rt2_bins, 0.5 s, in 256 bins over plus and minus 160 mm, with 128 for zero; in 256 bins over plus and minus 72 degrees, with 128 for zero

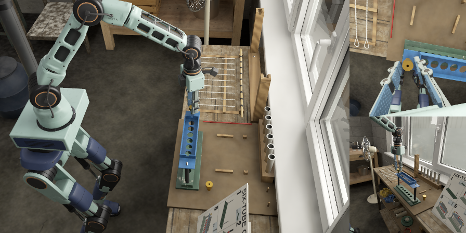R 553 115 1006, 1 0 -100, 43 -90 0, 34. Base. Camera 637 -850 2017, -11 66 -74, 99 12 -4

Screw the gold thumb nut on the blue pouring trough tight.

0 128 128 127 128 128 168 191 128 128 128
